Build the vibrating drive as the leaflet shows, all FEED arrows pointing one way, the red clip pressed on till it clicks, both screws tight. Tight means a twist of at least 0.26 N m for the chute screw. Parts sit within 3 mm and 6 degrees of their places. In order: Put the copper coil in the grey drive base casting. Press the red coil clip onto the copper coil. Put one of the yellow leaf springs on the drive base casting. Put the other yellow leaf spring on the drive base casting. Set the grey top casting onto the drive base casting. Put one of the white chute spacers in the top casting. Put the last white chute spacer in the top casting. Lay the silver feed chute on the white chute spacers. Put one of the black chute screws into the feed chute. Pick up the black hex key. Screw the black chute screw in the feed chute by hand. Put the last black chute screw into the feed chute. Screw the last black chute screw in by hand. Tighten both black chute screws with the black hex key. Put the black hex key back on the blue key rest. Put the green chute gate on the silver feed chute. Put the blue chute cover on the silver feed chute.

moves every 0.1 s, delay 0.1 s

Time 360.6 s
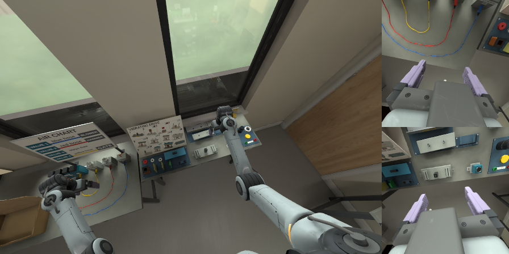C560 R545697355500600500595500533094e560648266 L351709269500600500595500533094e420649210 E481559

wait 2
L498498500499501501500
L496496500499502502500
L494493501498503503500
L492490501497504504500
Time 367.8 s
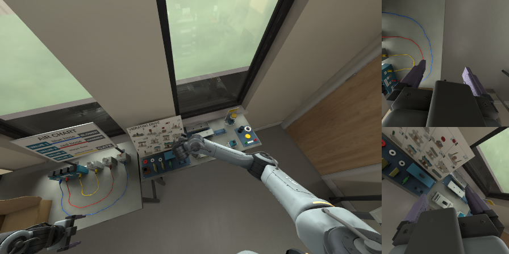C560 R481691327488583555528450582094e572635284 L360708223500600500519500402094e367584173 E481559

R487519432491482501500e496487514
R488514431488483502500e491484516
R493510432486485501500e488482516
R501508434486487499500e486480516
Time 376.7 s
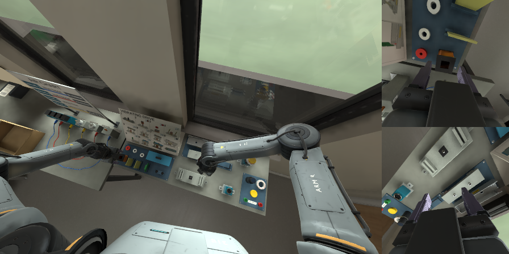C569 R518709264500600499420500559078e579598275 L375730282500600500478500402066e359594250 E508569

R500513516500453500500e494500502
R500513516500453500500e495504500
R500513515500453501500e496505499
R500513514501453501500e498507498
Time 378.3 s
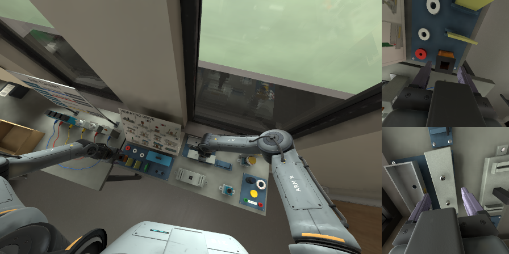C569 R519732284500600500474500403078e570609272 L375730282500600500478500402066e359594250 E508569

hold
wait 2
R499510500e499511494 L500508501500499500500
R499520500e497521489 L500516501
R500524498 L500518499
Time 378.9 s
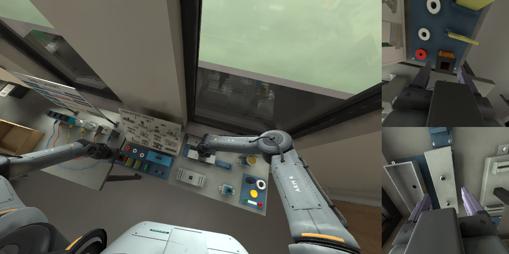C569 R518735284500600500474500403078e569614270 L375733282500600500479500402066e361596252 E508569

R499522500 L500516500
R499514501 L499510500
hold
L500500500
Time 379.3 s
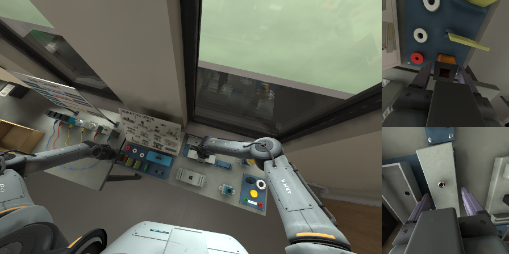C569 R518743284500600500474500403078e566618268 L375738282500600500479500402066e363600253 E508569

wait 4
R500500499500500500460 L500500500500500500460
R500500499500500500460 L500500500500500500460
R500500500500500500460 L500500500500500500460
hold
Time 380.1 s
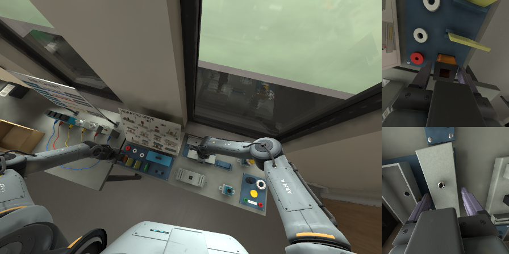C569 R518743284500600500474500403078e566618268 L375738282500600500479500402066e363600253 E508569

L500500500500500500460
R500500500500500500460 L500500500500500500460
R500500500500500500490 L500500500500500500490
R500500500500500500490 L500500500500500500490
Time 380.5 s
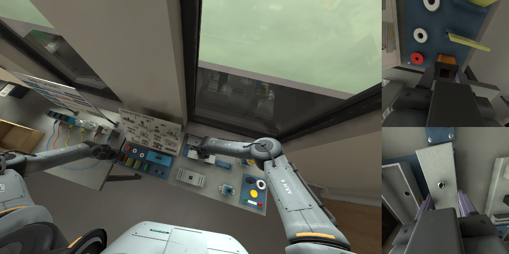C569 R518743284500600500474500403058e566618268 L375738282500600500479500402049e363600253 E508569

R500500500500500500490 L500500500500500500490
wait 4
L500488500
L501474500
L504459500
L511451497
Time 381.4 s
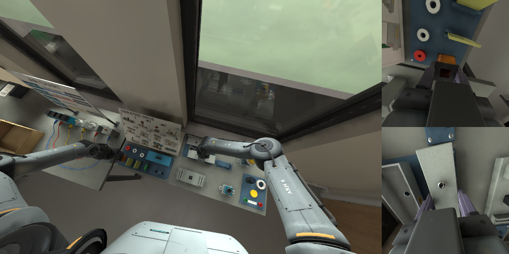C569 R518743284500600500474500403058e566618268 L376728282500600500479500402049e358592249 E508569

L521453495
L531462493
L542475489e499491501
L548486487499501500500e504501510
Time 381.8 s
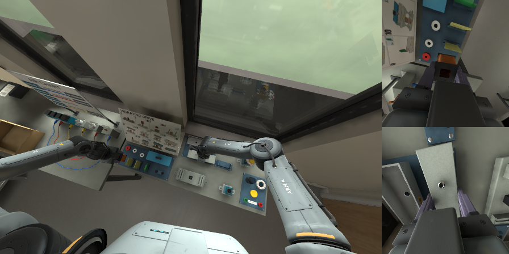C569 R518743284500600500474500403058e566618268 L389711278500600500479500402049e354584244 E508569

L551493487e508510515
L551497486500501499500e512514519
L551497487500501499500
L552497487
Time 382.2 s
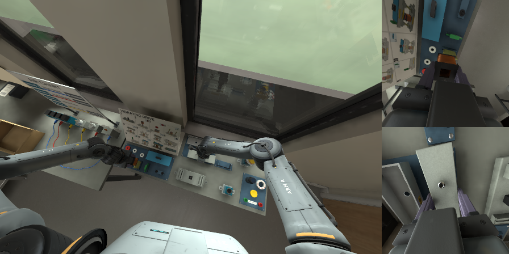C569 R518743284500600500474500403058e566618268 L412709272500600500477500403049e359589252 E508569

L552497486500502500500
L551497486
L551497486
L552497487499501500500e536523533
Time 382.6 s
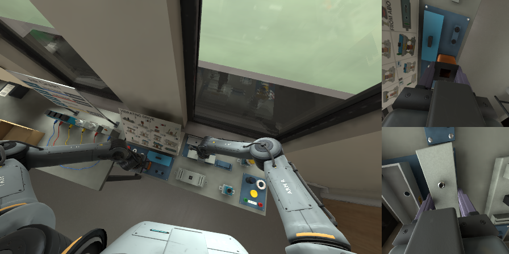C569 R518743284500600500474500403058e566618268 L435709265500600500476500403049e370600264 E508569

L552496487e542523533
L551496487500501500500e546524529
L551497486e550524525
L551497487500501499500e554522521
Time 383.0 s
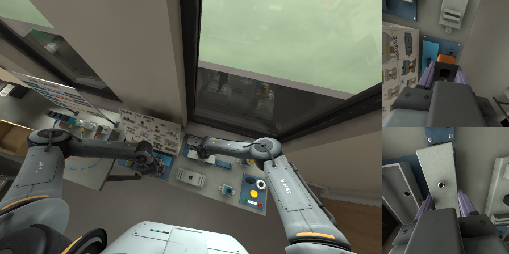C569 R518743284500600500474500403058e566618268 L458708259500600500474500403049e390610277 E508569

L552497486e557520518
L551497486500501500500e562513519
L552497486e570501522
L551499487500501500500e569497517
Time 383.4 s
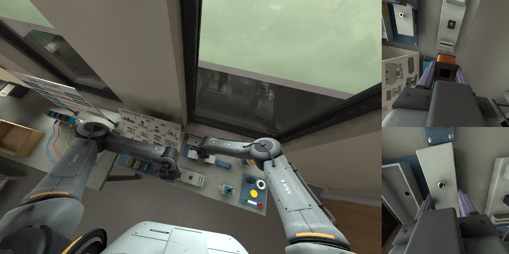C569 R518743284500600500474500403058e566618268 L481707253500600500473500404049e418616286 E508569

L547506488500502500500e558505504
L541514489e545512494
L527519493e526513491
L511519497e510510492
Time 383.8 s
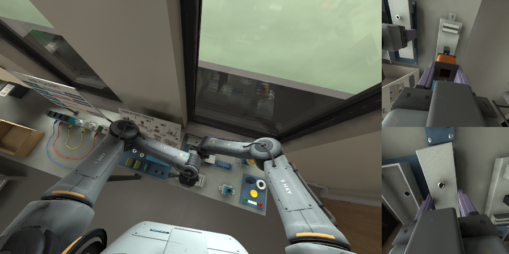C569 R518742284500600500474500403058e566618268 L498713248500600500471500404049e438620285 E508569

L501511500e501505496
L500502500e499501499
Le500499500
hold
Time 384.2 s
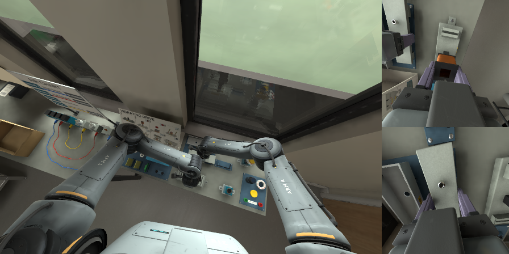C569 R518743284500600500474500403058e566618268 L499716248500600500471500404049e439621284 E508569

hold
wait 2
L499503500
L498507499501500500500
L498509499
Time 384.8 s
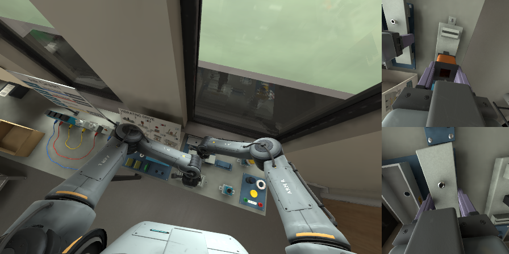C569 R518743284500600500474500403058e566618268 L498718248500600500471500404049e439622283 E508569

L500508500
L500508500
L500507499
L500504500
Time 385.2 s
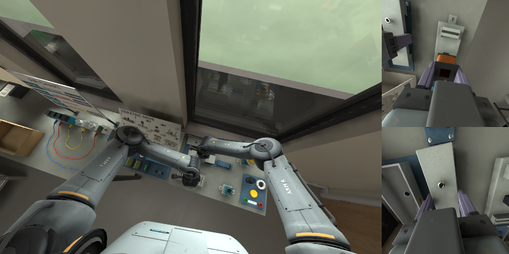C569 R518743284500600500474500403058e566618268 L498722248500600501471501404049e439624282 E508569

hold
hold
hold
L500510500
L500521500
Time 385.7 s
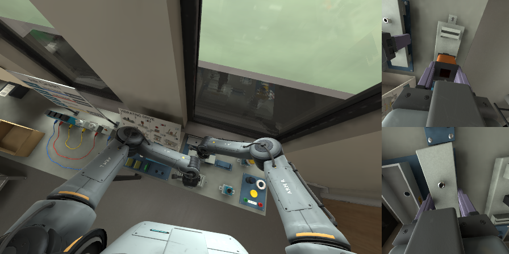C569 R518743284500600500474500403058e566618268 L498725248500600501471500404049e439625281 E508569

L500524500
L500521500
L500515500
L500508500
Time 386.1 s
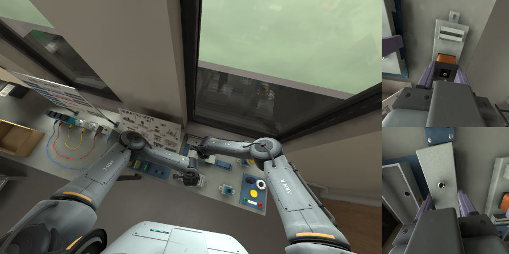C569 R518743284500600500474500403058e566618268 L498735248500600501471501404049e440628278 E508569

L499503500
hold
hold
L499504500500500500513
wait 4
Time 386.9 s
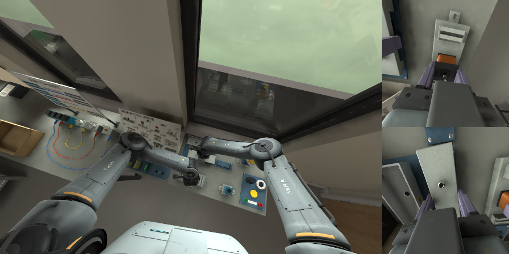C569 R518743284500600500474500403058e566618268 L498735248500600501471501404058e440629278 E508569

hold
hold
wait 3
L500495500e501496504
L500485500
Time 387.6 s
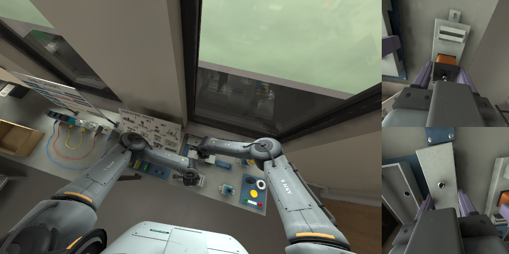C569 R518743284500600500474500403058e566618268 L498736248500600501471501404062e440628278 E508569

L495478503
L484476507
L472478513
L461483517
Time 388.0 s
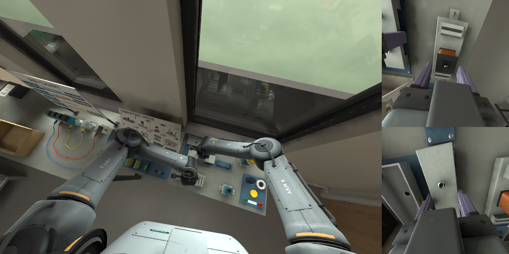C569 R518743284500600500474500403058e566618268 L494726250500600501471501404062e432623283 E508569

L454488520e454477511
L452491521e452476507
L452492522e451476502
L451494521499500500500e451476498
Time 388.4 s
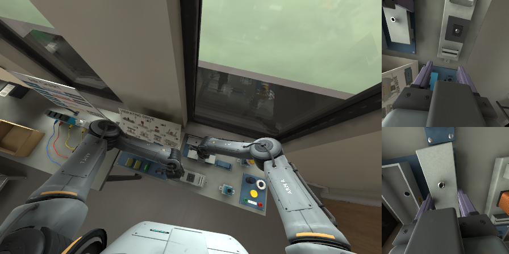C569 R518743284500600500474500403058e566618268 L473721259500600501471501404062e411613286 E508569

L452495521e452476493
L452495520e454477489
L452496521e457476487
L452497521e459478483
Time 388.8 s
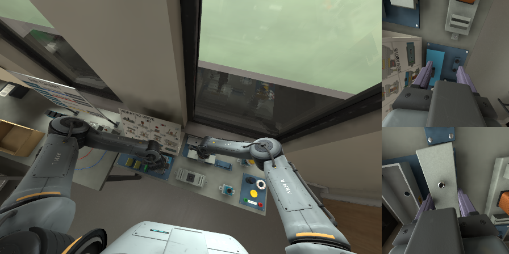C569 R518743284500600500474500403058e566618268 L452718268500600500471500404062e390602282 E508569

L452497521e458484475
L451497521e462486473
L451498521
L451499523
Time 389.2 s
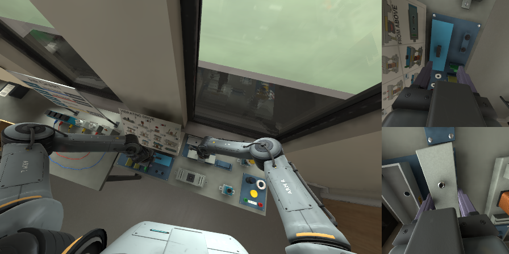C569 R518743284500600500474500403058e566618268 L430717278500600500471500404062e374595271 E508569

L452501521
L452503521
L452505522e488490488
L452507521
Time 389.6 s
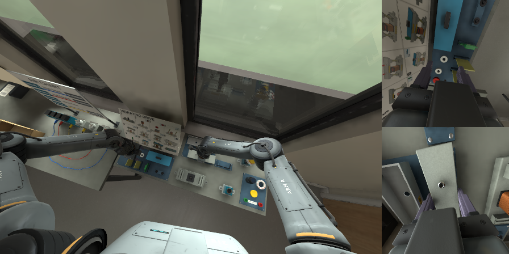C569 R518743284500600500474500403058e566618268 L409718288500600500471500404062e366590264 E508569

L453511521e494503490
L455517520
L459524517
L465532516
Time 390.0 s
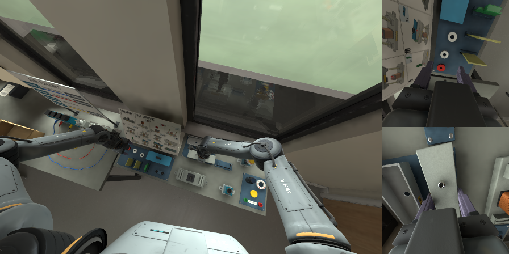C569 R518743284500600500474500403058e566618268 L389724297500600500471500404062e366593262 E508569

L475535511
L487532506
L496522502
L499509501
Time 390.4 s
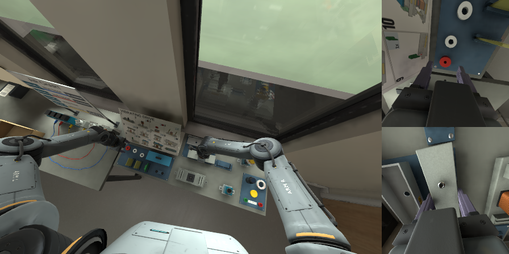C569 R518743284500600500474500403058e566618268 L379738301500600500471500404062e373603266 E508569

hold
L500500500
hold
hold
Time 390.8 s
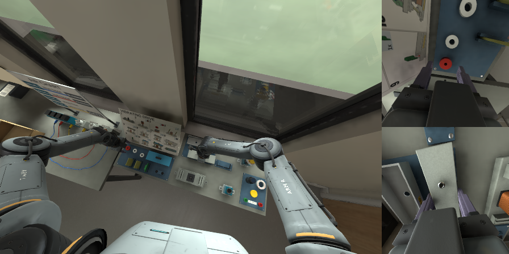C569 R518743284500600500474500403058e566618268 L379739301500600500471500404062e373603266 E508569

hold
hold
L500506499500500500488
L500512499
L501514499
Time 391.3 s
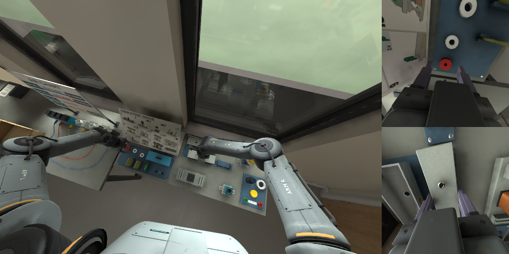C569 R518743284500600500474500403058e566618268 L379741300500600500471500404062e374605266 E508569

L500513500
L499508500
hold
hold
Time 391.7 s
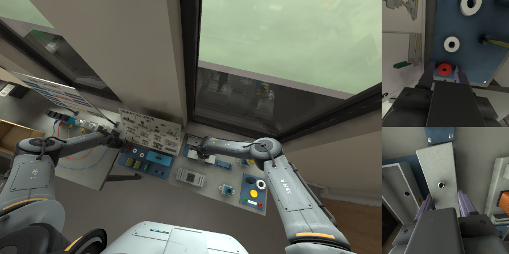C569 R518743284500600500474500403058e566618268 L379746300500600500471500404050e377608267 E508569

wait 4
L500500500500500500460
L500500500500500500460
L500500500500500500460
hold
L500500500500500500460
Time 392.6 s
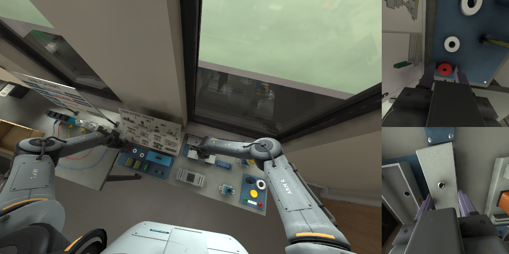C569 R518743284500600500474500403058e566618268 L379746300500600500471500404034e377608267 E508569

L500500500500500500466
hold
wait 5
L505490498
L512481495
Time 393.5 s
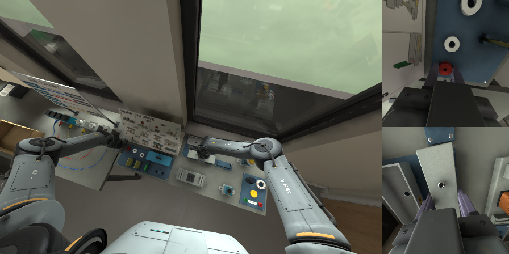C569 R518743284500600500474500403058e566618268 L380744300500600500471500404033e375607266 E508569

L525478490e488480499
L538480484
L544483481
L545485479
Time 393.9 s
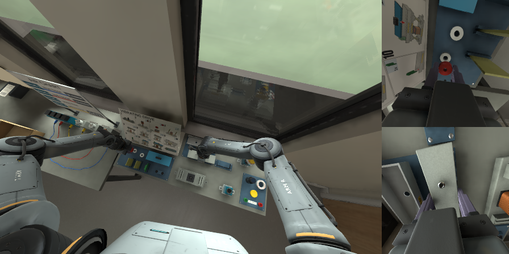C569 R518743284500600500474500403058e566618268 L395735294500600500471500404033e371600265 E508569

L546487480
L547489480e506501507
L547490479
L547490480
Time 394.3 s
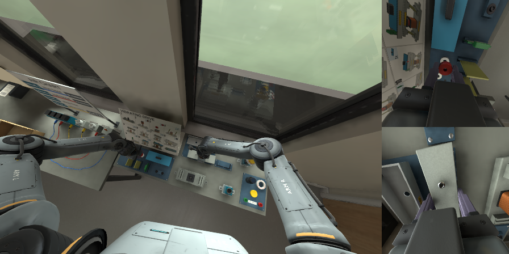C569 R518743284500600500474500403058e566618268 L416729284500600500471500404033e372600267 E508569

L547491479
L547491479
L547491480e523512516
L547492480e527513517
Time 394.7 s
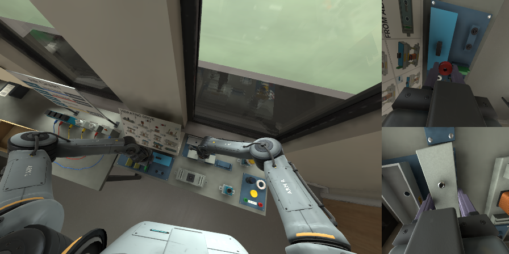C569 R518743284500600500474500403058e566618268 L436725275500600500471500404033e380605272 E508569

L547492480e530516515
L547492479e533517514
L547493479e537518514
L548493479
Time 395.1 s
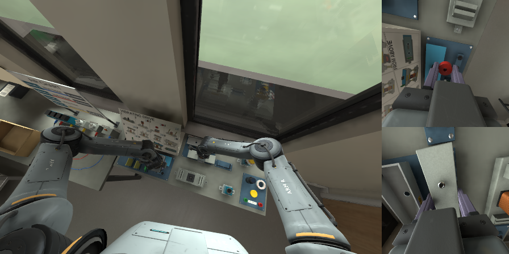C569 R518743284500600500474500403058e566618268 L457722266500600500471500404033e394612279 E508569

L547493479
L547494479
L547495480
L547495480e552516502
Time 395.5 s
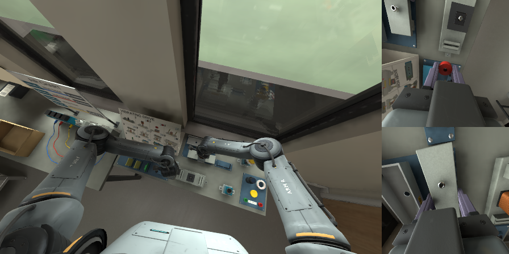C569 R518743284500600500474500403058e566618268 L478719256500600500471500404033e413621281 E508569

L547497480e553514500
L544500481
L530507486
L516511493
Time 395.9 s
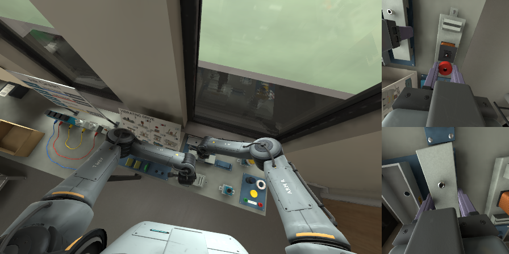C569 R518743284500600500474500403058e566618268 L496720249500600500471500404033e433626280 E508569

L506508497
hold
hold
hold
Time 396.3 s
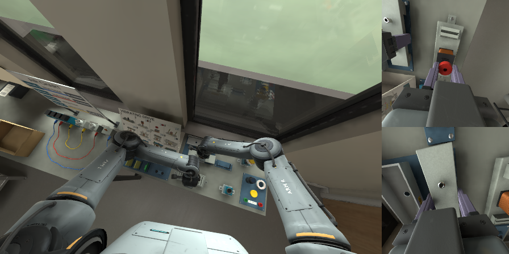C569 R518743284500600500474500403058e566618268 L498722248500600500471500404033e435628279 E508569

hold
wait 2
L500506501500501500500
L500511501
L500512500
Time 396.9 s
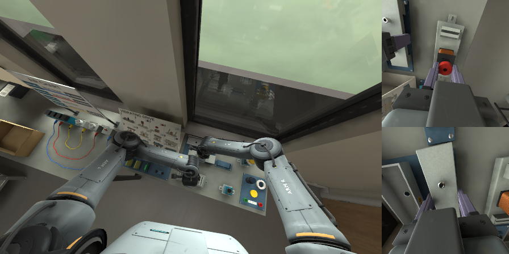C569 R518743284500600500474500403058e566618268 L498724248500600500470500405033e435628278 E508569

L500510501
L500506500
hold
hold
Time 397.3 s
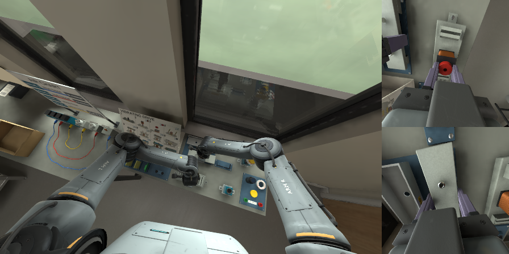C569 R518743284500600500474500403058e566618268 L498727248500600500470500404033e435629277 E508569

hold
L500503500
L500507500
L500508500
L500509500
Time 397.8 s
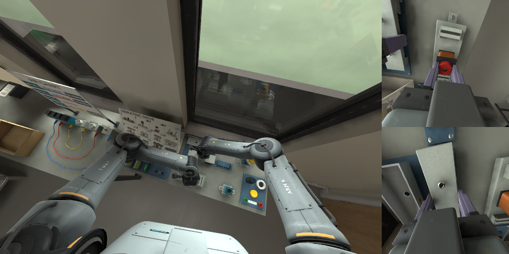C569 R518743284500600500474500403058e566618268 L498728248500600500470500405033e435630277 E508569

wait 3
L500502500
L500499500
L500498500
hold
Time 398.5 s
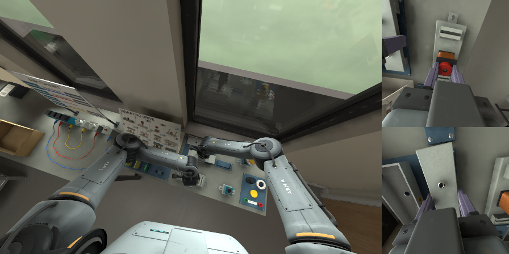C569 R518742284500600500474500403058e566618268 L498729248500600500470500405033e435630277 E508569

hold
L500498500500500500533
hold
hold
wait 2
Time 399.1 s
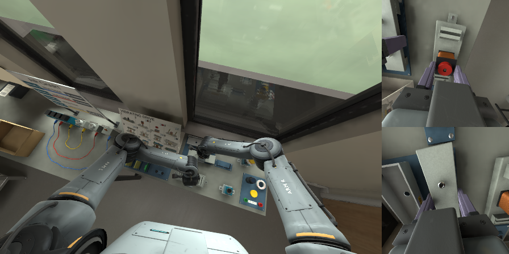C569 R518743284500600500474500403058e566618268 L498728248500600500470500405063e435630277 E508569

hold
hold
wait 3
L498495501
L495486502
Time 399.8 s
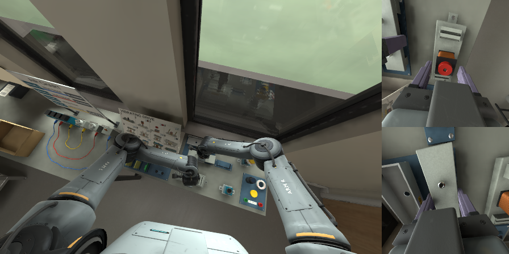C569 R518743284500600500474500403058e566618268 L498728248500600500470500405066e434629277 E508569

L484482504e486489509
L467484508
L454489511500500499500
L451492511499500497500
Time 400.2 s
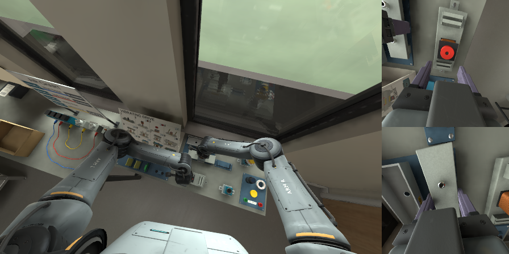C569 R518743284500600500474500403058e566618268 L485721251501600500470501404066e421624281 E508569

L451494511498500495500
L451495512498500495500
L450495512498501495500e439470487
L450496512498501495500e443469482
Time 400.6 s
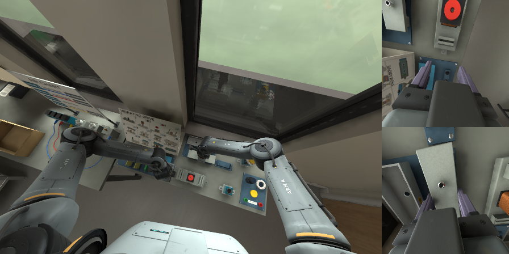C569 R518743284500600500474500403058e566618268 L463718257508600497470500405066e393613277 E508569

L450497512499500496500e447471476
L450497511499500496500e453472473
L451497512499500496500
L450498512499500496500
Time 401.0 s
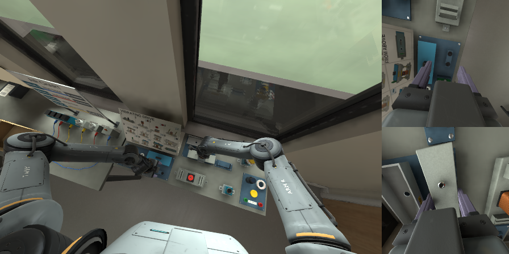C569 R518742284500600500474500403058e566618268 L441717262514599496470500405066e371600266 E508569

L450498512498500496500
L450498513498500495500
L451499512499501495500
L450500511499501495500
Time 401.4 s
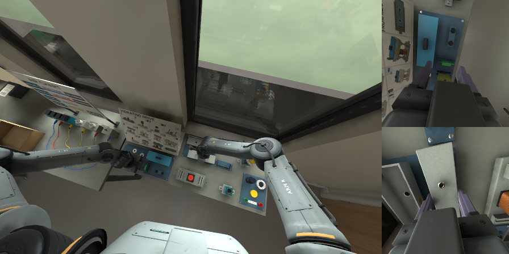C569 R518742284500600500474500403058e566618268 L419716267521597493469500405066e359590253 E508569

L451501512498500495500
L450503512e494489491
L457506510500500499500e497494495
L469510508
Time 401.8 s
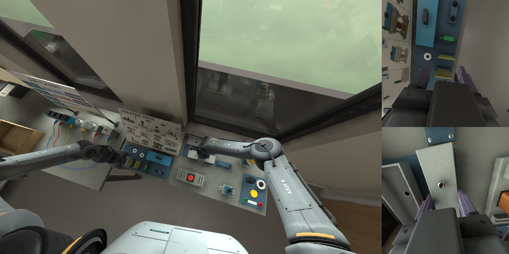C569 R518743284500600500474500403058e566618268 L398717273526596492469500405066e356586247 E508569

L482510504
L493505503500500500500
hold
hold
